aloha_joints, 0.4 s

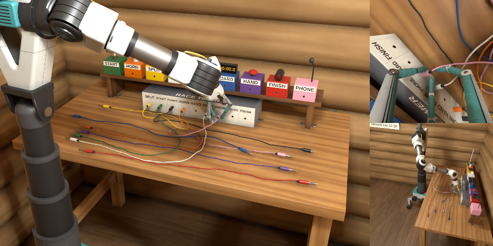R joints 41 54 -66 90 49 -53 -76, 641 -377 40, 39 5 -92, -41 90 -13, 29, tips 0 -22 199, 17 11 198, -18 11 199. Torso joints 524. Base. Camera -824 -962 856, 79 40 -47, 45 -90 -1
[0.707, 0.951, -1.145, 1.577, 0.852, -0.922, -1.326, 0.17, 0.000, -0.022, 0.199, 0.017, 0.011, 0.198, -0.018, 0.011, 0.199, 0.524, 0.000, 0.000, 0.000]

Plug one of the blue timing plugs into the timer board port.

[0.699, 0.984, -1.140, 1.631, 0.851, -0.934, -1.309, 0.23, 0.000, -0.026, 0.199, 0.022, 0.013, 0.200, -0.022, 0.013, 0.199, 0.524, 0.000, 0.000, 0.000]
